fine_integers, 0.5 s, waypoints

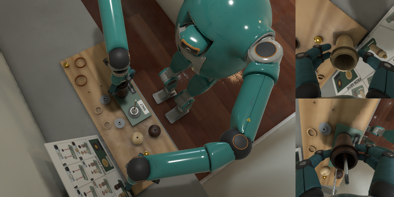R 468 -11 121, -3 -1 -100, -94 -34 3, 45, tips 0 -33 131, 12 29 130, -12 28 130. L 599 318 80, 0 0 -100, 87 50 0, 65, tips 0 41 141, 12 -40 141, -12 -40 141. Base. Camera 647 326 1010, -25 -24 -94, -84 54 9
46754,-1092,12113,25473,-17927,-280,4459,0,-3336,13098,1152,2853,13036,-1151,2811,13039,59935,31813,7986,15724,27164,57,6453,0,4137,14058,1151,-4010,14136,-1152,-4042,14134,0,0,0

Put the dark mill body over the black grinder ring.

46727,-1110,11007,25465,-17931,-293,2999,0,-2432,12842,1151,1986,12760,-1152,1959,12728,59917,31802,7927,15729,27168,47,6308,0,4040,13905,1152,-3806,13840,-1152,-3789,13838,1,1,0
